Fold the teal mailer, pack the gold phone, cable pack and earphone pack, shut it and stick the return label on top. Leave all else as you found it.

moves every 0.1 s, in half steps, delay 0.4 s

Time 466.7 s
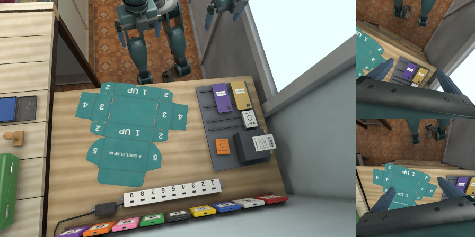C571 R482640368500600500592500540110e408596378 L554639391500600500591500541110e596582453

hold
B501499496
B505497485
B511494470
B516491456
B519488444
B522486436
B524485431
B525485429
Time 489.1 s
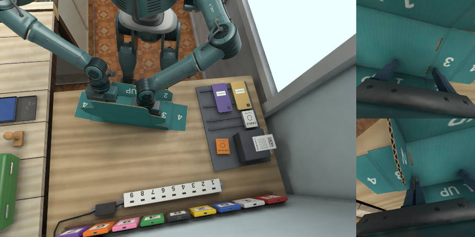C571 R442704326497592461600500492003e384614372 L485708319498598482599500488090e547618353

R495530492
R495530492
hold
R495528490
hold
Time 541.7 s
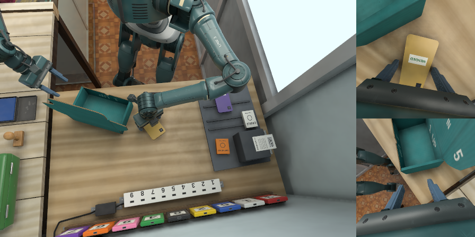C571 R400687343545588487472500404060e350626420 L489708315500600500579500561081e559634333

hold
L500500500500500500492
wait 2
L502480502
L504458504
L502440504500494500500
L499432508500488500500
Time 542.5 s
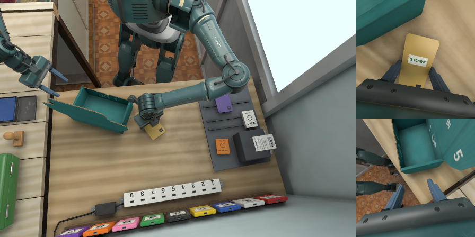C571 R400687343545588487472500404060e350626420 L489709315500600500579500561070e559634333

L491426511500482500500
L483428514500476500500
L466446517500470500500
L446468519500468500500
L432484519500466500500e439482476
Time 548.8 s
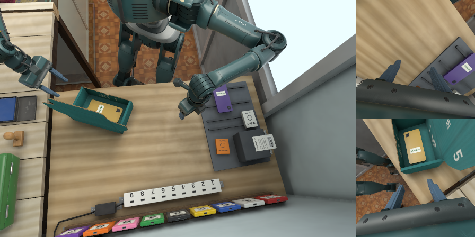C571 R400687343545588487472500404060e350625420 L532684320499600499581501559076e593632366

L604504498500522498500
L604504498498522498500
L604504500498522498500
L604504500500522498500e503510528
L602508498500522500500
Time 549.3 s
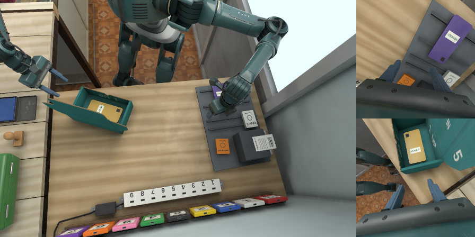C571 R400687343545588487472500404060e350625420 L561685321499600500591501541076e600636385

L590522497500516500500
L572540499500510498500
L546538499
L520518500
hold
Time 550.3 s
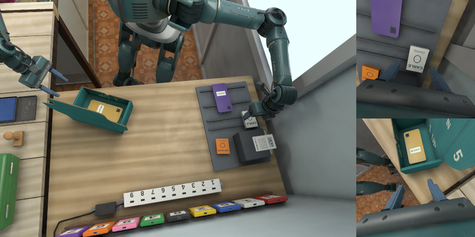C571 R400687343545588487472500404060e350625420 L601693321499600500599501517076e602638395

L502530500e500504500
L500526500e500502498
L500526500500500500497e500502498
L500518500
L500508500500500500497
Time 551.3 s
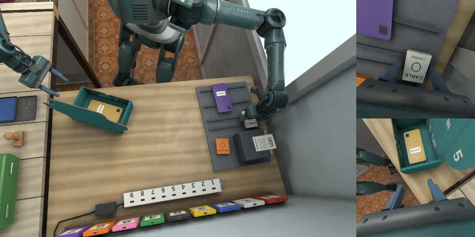C571 R400687343545588487472500404060e350626420 L601704322500600500599500517070e602639396

L500500498500500500497
hold
L500500500500500500497
hold
L500500500500500500497
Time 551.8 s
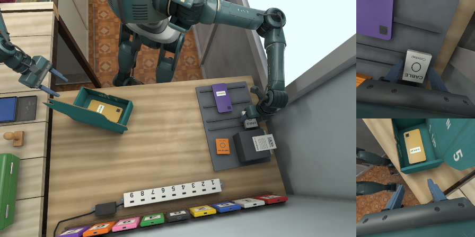C571 R400687343545588487472500404060e350626420 L601704322500600499599500517064e602639396

hold
L500500500500500500497
hold
hold
L500500500500500500497
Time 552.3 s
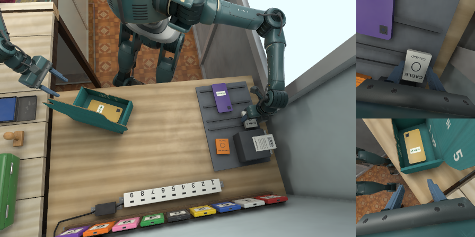C571 R400687343545588487472500404060e350626420 L601704321500600499599500517055e602639396

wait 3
L496476500
L486454501
L458452502500502500500
L430464499500504500500e500500496
L407476499502508500500e499502486
L395484498502508500500e497500474
L391488499500508500500e497494468
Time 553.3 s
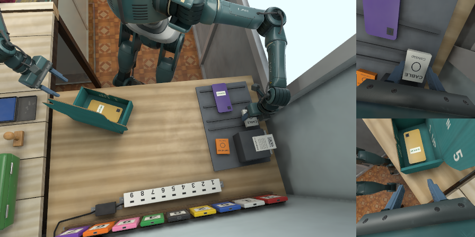C571 R400687343545588487472500404060e350626420 L599698322500600499599500517054e602638397

L392490501500508500500e494492458
L392488501500508502500e491490451
L391488499502508502500e488494443
L391488499502508502500
L391488499500510500500
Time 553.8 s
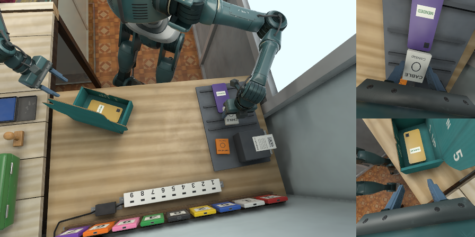C571 R400687343545588487472500404060e350626420 L572692321501600499599499510054e601638392

L392490501500510500500
L392488501500508502500
L392488501500508502500
L391488499500508502500
L391490499500508502500
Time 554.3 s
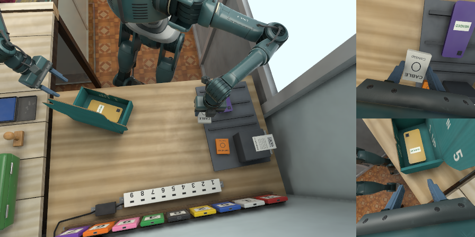C571 R400687343545588487472500404060e350625420 L542689321501600499600499502054e597635375

L391488499500508500500e428476419
L394488501500508500500e418476424
L392488501500508500500e413476430
L392492503500508502500e407478439
L392492507500508502500e406484447
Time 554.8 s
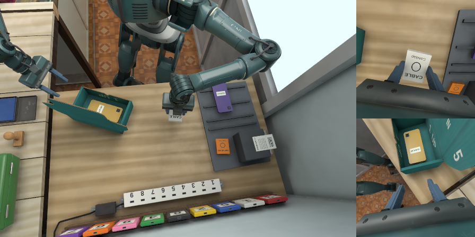C571 R400687343545588487472500404060e350625420 L512686320500600499600500494054e583630352

L395494511500508502500e405490455
L393498513500508500500
L393500517500508500500
L393502519500510502500
L396502520500508502500
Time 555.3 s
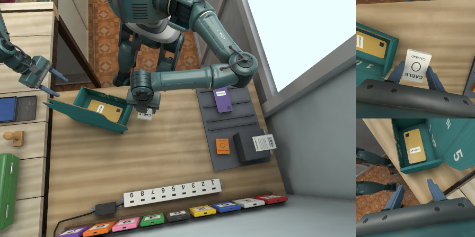C571 R400687343545588487472500404060e350625420 L483683321500600500599500487054e559623333

L396502520500508502500
L393500519500508502500e394498501
L397502518500508500500e396496508
L409512517498508500500
L429520513
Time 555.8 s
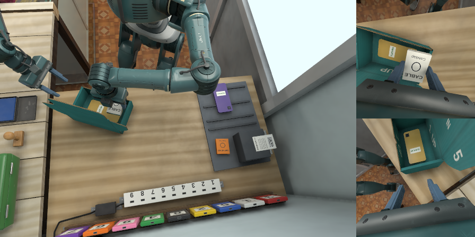C571 R400687343545588487472500404060e350625420 L453684326500600500598500479054e531623326

L460514506500502502500
L488504501
hold
hold
L500532496
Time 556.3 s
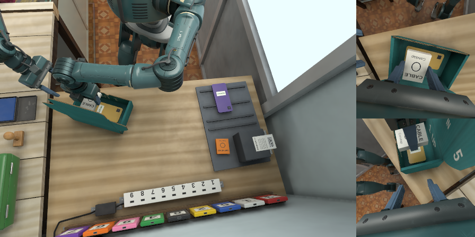C571 R400687343545588487472500404060e350625420 L429686330500600500596499474054e505624328

L497564494
L500574498
L500566500
L500550500
L500532500
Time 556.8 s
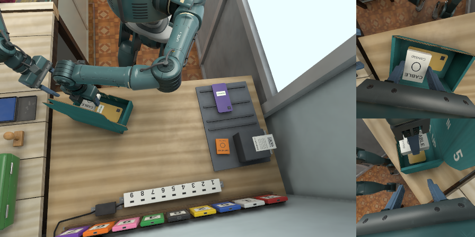C571 R400687343545588487472500404060e350625420 L429691329500600500596500473054e503626328

L500514500
hold
hold
L500500500500500500510
hold
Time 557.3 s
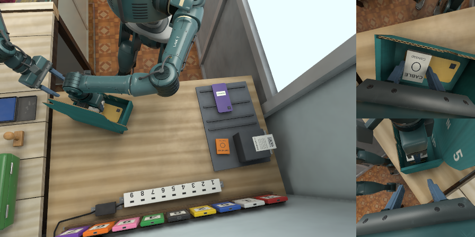C571 R400687343545588487472500404060e350625420 L429705329500600500596500473054e502634328

hold
hold
L500488500
L500464500
L502438502
L507418505
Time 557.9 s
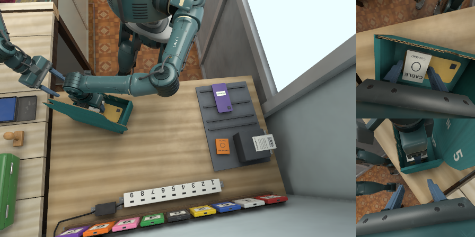C571 R400687343545588487472500404060e350625420 L429705329500600500596500473064e502634328

L526422503500492500521
L560446494500480498500
L587470485500474498500
L601484482502470500500e602480492
L604490480502468500500
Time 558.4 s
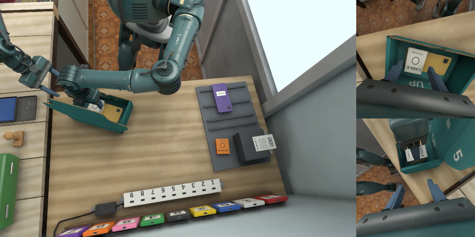C571 R400687343545588487472500404060e350625420 L429693330499600500596500473064e504628328

L602494480500468500500
L603494482500468500500
L602494480500468498500
L602494478502466498500
L600496476502466500500
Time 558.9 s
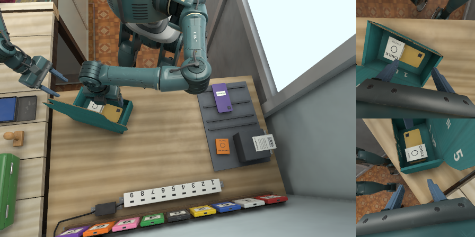C571 R400687343545588487472500404060e350626420 L452684326500600500600500497085e527622325

L594500475500466500500
L588502473500464498500e572504535
L584504472500464498500e564506536
L580504472500464500500e560506538
L577506470500464500500
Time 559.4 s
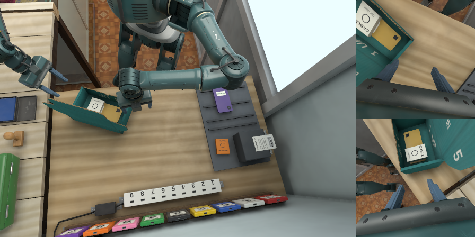C571 R400687343545588487472500404060e350626420 L480682321499600500596501529085e554623331

L575506468500464500500
L575506470500464498500
L575506470500466498500
L575506470500464500500
L577506470500464500500
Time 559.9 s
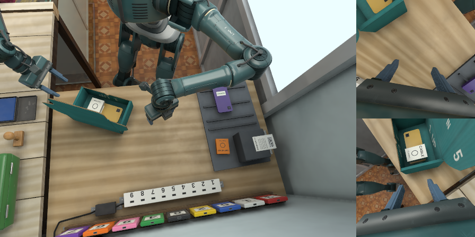C571 R400687343545588487472500404060e350625420 L503683313499600500581501559085e573625342

L577506470500464500500
L575504470500464500500
L575504470500466498500
L575506470500466498500
L575506470500464500500
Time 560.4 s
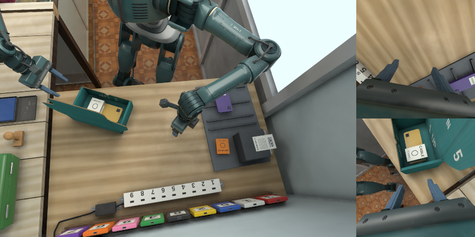C571 R400687343545588487472500404060e350625420 L524685305500600500556500583085e583629352

L575506470500464500500
L577508470500464500500
L579512468498464500500
L573524471498472500500
L560540476500484498500
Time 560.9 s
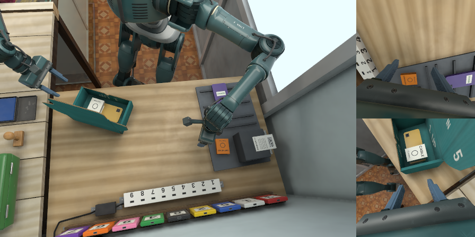C571 R400687343545588487472500404060e350625420 L545687298500600500525500597085e588631358

L541538484500494498500
L517520492
hold
hold
hold
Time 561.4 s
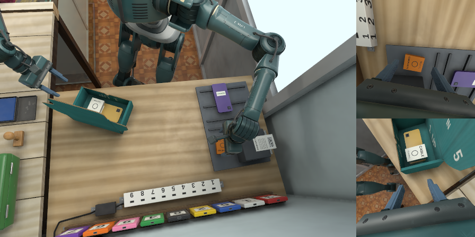C571 R400687343545588487472500404060e350625420 L565692290500600500498500600085e590632360

L502518504
L507534505
L504538504500498500500
L502532502
L500528500
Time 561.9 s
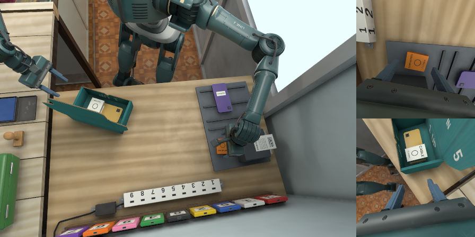C571 R400687343545588487472500404060e350625420 L567695289500600500497500600085e590632360

L500526500500500500497
L500516500
L500508500
hold
hold
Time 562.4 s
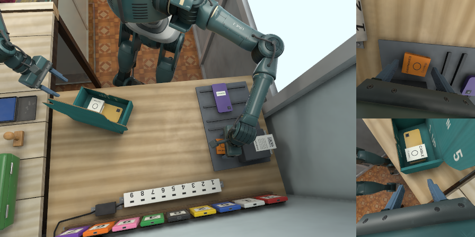C571 R400687343545588487472500404060e350625420 L568704290500600500496500600085e590633360

hold
L498498500500500500497
hold
L500500500500500500497
hold
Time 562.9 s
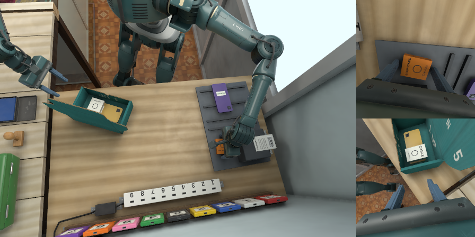C571 R400687343545588487472500404060e350625420 L568706290500600500496500600082e589633360

L500500500500500500497
hold
L500500500500500500497
hold
L500500500500500500497
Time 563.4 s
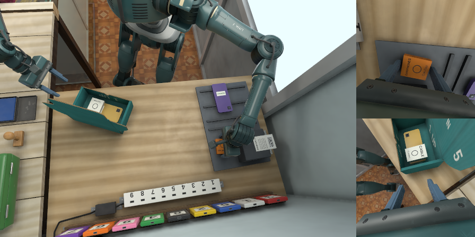C571 R400687343545588487472500404060e350625420 L568706290500600500496500600076e589633360

hold
L500500500500500500497
hold
L500500500500500500497
hold
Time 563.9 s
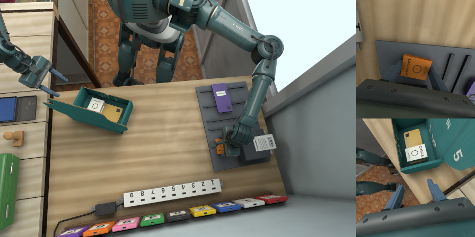C571 R400687343545588487472500404060e350625420 L568706290500600500496500600067e589633360

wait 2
L496476502
L486452505
L463448514500504500497
L436458524500506500500
L415472533500506500500
L403478536500506500500
L397482538500508500500
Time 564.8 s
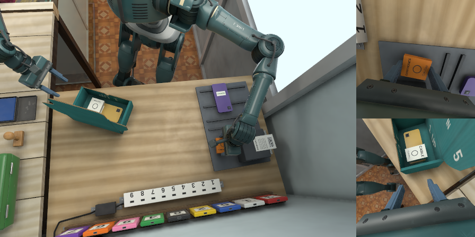C571 R400687343545588487472500404060e350625420 L567701290500600500496500600065e590633361

L397484538502508500500
L397484538502508500500
L397482538502508502500
Re500502500 L399484540500508502500e464488459
L399484540500508500500e457486454
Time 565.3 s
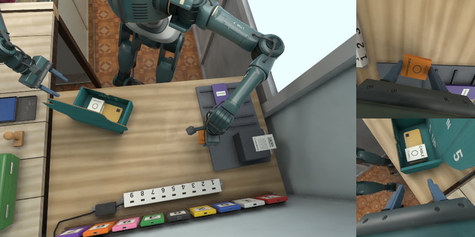C571 R400687343545588487472500404060e350625420 L544693299501600499503501600065e589632359

L397482538500508500500e447486449
L397482538502508502500
L397484536502508502500
L397486536500508500500
L397488532500508500500
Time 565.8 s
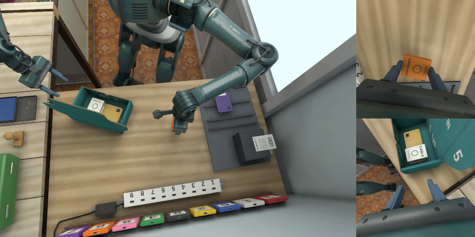C571 R400687343545588487472500404060e350626420 L516688309501600499510501599065e580630348

L394490529500508502500e411484457
L394496523500506502500
L393500519500506500500
L393502517502508500500
L395504514500508502500
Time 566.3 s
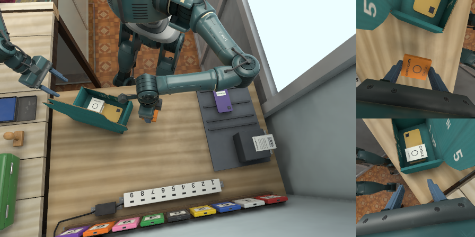C571 R400687343545588487472500404060e350626420 L487684319501600499518500598065e560627333

L407512513500506502500
L425518512500506502500
L456514506
hold
hold
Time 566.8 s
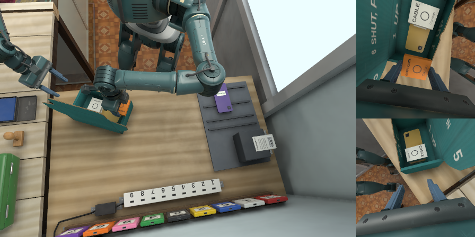C571 R400687343545588487472500404060e350626420 L458684324501600500524500597065e532626325

hold
hold
hold
L498532500
L496564498
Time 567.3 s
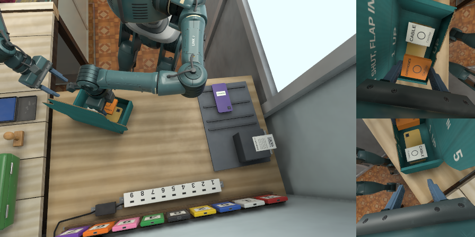C571 R400687343545588487472500404060e350626420 L448687325500600500527500596065e522627325

L498574498
L500566500
L500548502
L500530500
L500514498
